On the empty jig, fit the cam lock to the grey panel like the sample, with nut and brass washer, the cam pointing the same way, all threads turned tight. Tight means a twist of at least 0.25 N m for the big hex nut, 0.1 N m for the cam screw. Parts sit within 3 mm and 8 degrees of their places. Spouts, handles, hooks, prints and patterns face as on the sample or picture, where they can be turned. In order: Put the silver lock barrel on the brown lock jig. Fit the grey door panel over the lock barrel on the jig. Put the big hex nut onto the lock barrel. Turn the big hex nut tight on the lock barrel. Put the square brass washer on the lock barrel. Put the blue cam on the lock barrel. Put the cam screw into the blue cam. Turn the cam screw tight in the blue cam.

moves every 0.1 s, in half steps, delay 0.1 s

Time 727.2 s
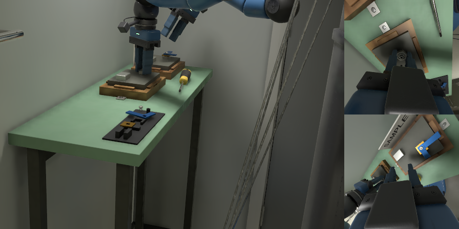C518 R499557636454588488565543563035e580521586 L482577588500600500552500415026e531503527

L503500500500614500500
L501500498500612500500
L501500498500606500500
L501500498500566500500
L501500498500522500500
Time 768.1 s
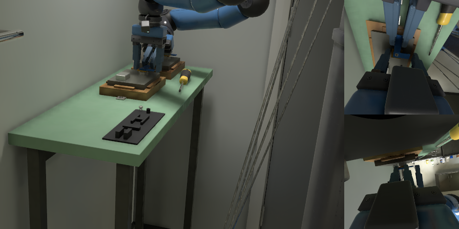C518 R484573597475550417596500471015e561519602 L485575587500600500596500471060e534505525

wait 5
L501484496
L501468488500494500494
L499474460500478500500
L500490427500464500487
L499498404500454500500
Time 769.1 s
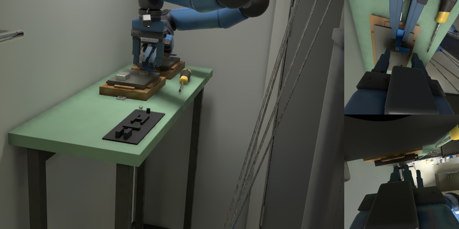C518 R484573597475550417596500471015e561519602 L485570583500600500598500478060e535508521

L498500396500448500484
L499500394500446500500
L500500392500446500493
L498502391498446499500
L498504396498446499494
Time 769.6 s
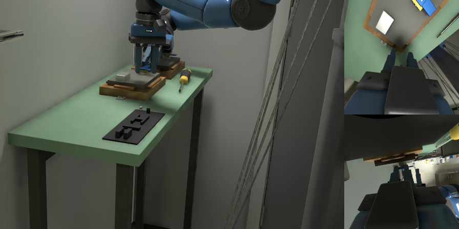C518 R484573597475550417596500471015e561519602 L484569555500600501596500527033e545517502

L499512404500452500500
L498522416500458500500
L498532437498468499500
L500538458497480500500
L501536478497490500500
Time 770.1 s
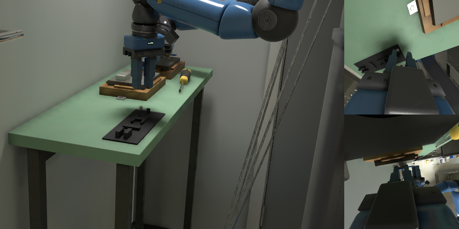C518 R484573597475550417596500471015e561519602 L484574530500600501576499565027e553520491

L500528493500496500497
L498518499
L501510498
L500504500
hold
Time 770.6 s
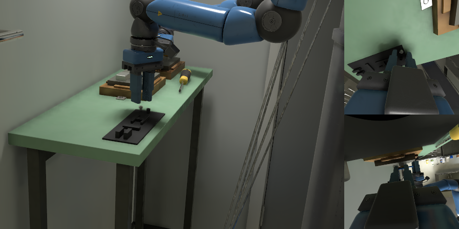C518 R484573597475550417596500471015e561519602 L484581527500600500573500568024e555520490

hold
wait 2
L500502500500506500500
L500504500500512500500
L500508500500514500500
L499510502500514500500
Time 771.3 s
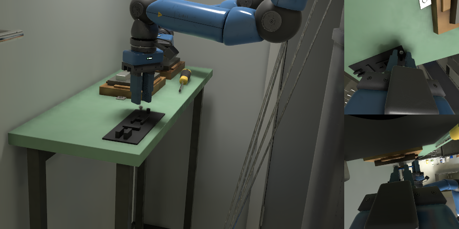C518 R484573597475550417596500471015e561519602 L484582527500600500576500565024e555520490

L497510500500512500500
L498510499500508500500
L500508500500504500500
L502506501500502500500
L500504500
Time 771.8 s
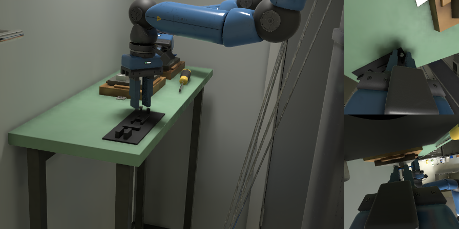C518 R484573597475550417596500471015e561519602 L483585527500600500582500557024e554520490

hold
hold
L500498500500500500476
hold
hold
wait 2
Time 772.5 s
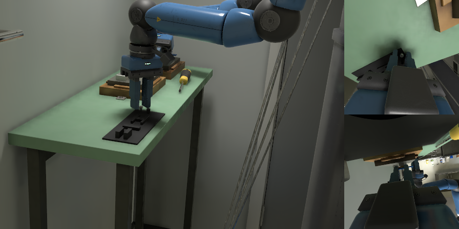C518 R484573597475550417596500471015e561519602 L483585527500600500582500557017e554520490

hold
hold
hold
L502480501
L500458503500502500500
L500444514500506500500
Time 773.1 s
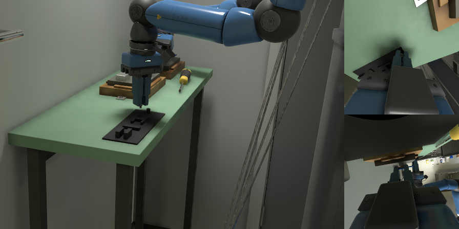C518 R484573597475550417596500471015e561519602 L483582527500600500582500557009e554520490

L500440532500512500500
L499448558500524500500
L497462581500534500500
L497480598500540500500
L497494608500544500500
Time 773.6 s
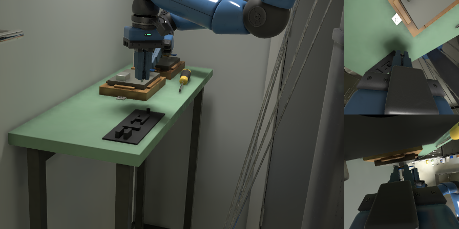C518 R484573597475550417596500471015e561519602 L483569542500600500593500538009e549519495

L497498613500546500500
L497498613500546500500
L497498608503544500500
L499500599503542500500
L497502584502534501500
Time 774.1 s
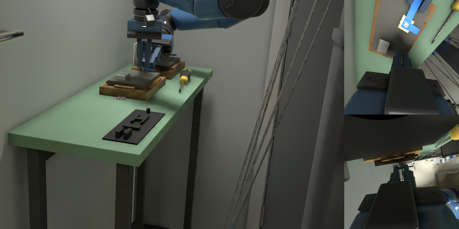C518 R484573597475550417596500471015e561519602 L482569573500600500600500495009e538512513

L497502567500528500500
L499502546500520500500
L501502530502512501500
L499504516502506501500
L499504509500504500500
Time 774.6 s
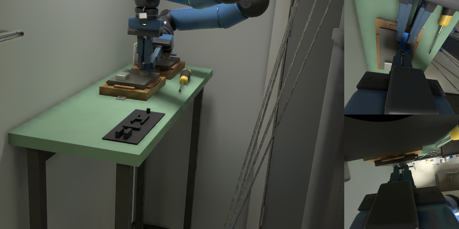C518 R484573597475550417596500471015e561519602 L482569587500600500597500475009e532505525

hold
hold
hold
L501504498
L501508498
L500510500
